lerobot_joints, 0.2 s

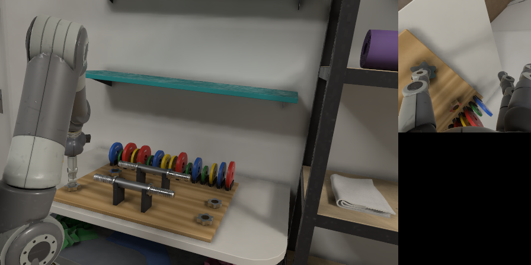R joints 13 12 49 118 -1 28 -34, 517 343 90, 31 43 -85, 50 69 53, 152, tips 0 -92 176, 30 125 157, 0 90 178, -30 125 157. Torso joints 602. Base. Camera -299 -486 522, 91 34 -24, 37 -92 9
{"j1.pos": 13.4, "j2.pos": 11.6, "j3.pos": 48.7, "j4.pos": 118.3, "j5.pos": -0.6, "j6.pos": 28.0, "j7.pos": -34.2, "grip.pos": 100, "thumb_x.pos": 0.0, "thumb_y.pos": -92.0, "thumb_z.pos": 176.2, "index_x.pos": 30.3, "index_y.pos": 124.8, "index_z.pos": 156.9, "middle_x.pos": 0.0, "middle_y.pos": 90.2, "middle_z.pos": 178.2, "ring_x.pos": -30.3, "ring_y.pos": 124.8, "ring_z.pos": 156.9, "t1.pos": 601.8, "forward.pos": 0.0, "left.pos": 0.0, "turn_left.pos": 0.0}

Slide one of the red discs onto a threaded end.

{"j1.pos": 14.9, "j2.pos": 9.9, "j3.pos": 49.9, "j4.pos": 117.1, "j5.pos": 0.6, "j6.pos": 30.9, "j7.pos": -36.1, "grip.pos": 100, "thumb_x.pos": 0.0, "thumb_y.pos": -92.7, "thumb_z.pos": 176.3, "index_x.pos": 30.3, "index_y.pos": 124.8, "index_z.pos": 156.9, "middle_x.pos": 0.0, "middle_y.pos": 90.1, "middle_z.pos": 178.2, "ring_x.pos": -30.3, "ring_y.pos": 124.8, "ring_z.pos": 156.9, "t1.pos": 601.8, "forward.pos": 0.0, "left.pos": 0.0, "turn_left.pos": 0.0}
